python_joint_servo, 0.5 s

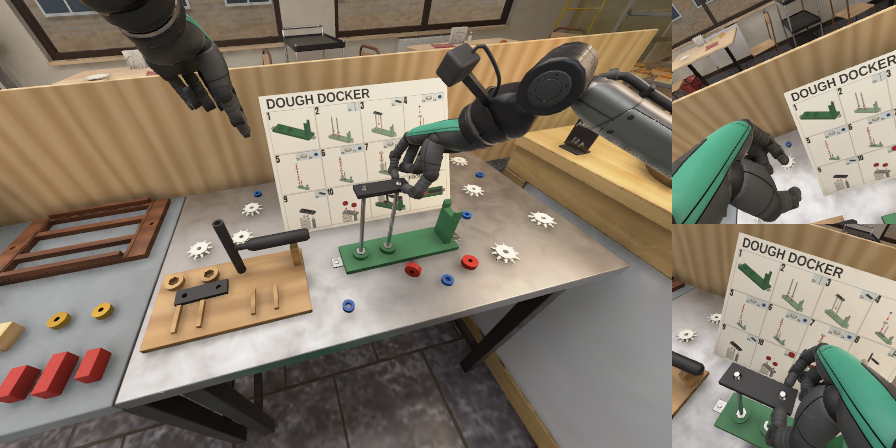R joints 89 43 -58 105 79 -70 43, 561 -37 169, -18 37 -91, 92 39 -3, 15, tips 17 26 107, 17 66 108, 6 46 62, -10 42 56, -22 42 51. L joints 126 60 -79 115 75 -94 87, 548 203 282, 13 -23 -97, -87 -49 0, 17, tips 15 -25 124, 15 -70 126, 6 -43 74, -10 -40 66, -21 -39 59. Torso joints 134. Base. Head 8 28. Camera 211 13 411, 71 12 -69, 13 -99 -4
right.servo_j([1.553, 0.751, -1.020, 1.830, 1.382, -1.227, 0.746])
right.gripper.move(0.015)
right.move_thumb(0.017, 0.026, 0.107)
right.move_index(0.017, 0.066, 0.108)
right.move_middle(0.006, 0.046, 0.062)
right.move_ring(-0.010, 0.042, 0.056)
right.move_little(-0.022, 0.042, 0.051)
left.servo_j([2.199, 1.039, -1.383, 2.002, 1.307, -1.642, 1.511])
left.gripper.move(0.017)
left.move_thumb(0.015, -0.025, 0.124)
left.move_index(0.015, -0.070, 0.126)
left.move_middle(0.006, -0.043, 0.074)
left.move_ring(-0.010, -0.040, 0.066)
left.move_little(-0.021, -0.039, 0.059)
torso.move(0.134)
base.move(0.000, 0.000, 0.000)
head.move(0.140, 0.484)

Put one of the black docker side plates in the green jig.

right.servo_j([1.382, 0.781, -1.088, 1.847, 1.258, -1.058, 0.714])
right.gripper.move(0.000)
right.move_thumb(0.017, 0.034, 0.103)
right.move_index(0.019, 0.055, 0.103)
right.move_ring(-0.011, 0.042, 0.056)
right.move_little(-0.021, 0.041, 0.051)
left.servo_j([2.197, 1.039, -1.384, 2.003, 1.306, -1.641, 1.512])
left.move_thumb(0.015, -0.024, 0.124)
left.move_index(0.015, -0.069, 0.126)
left.move_ring(-0.010, -0.040, 0.065)
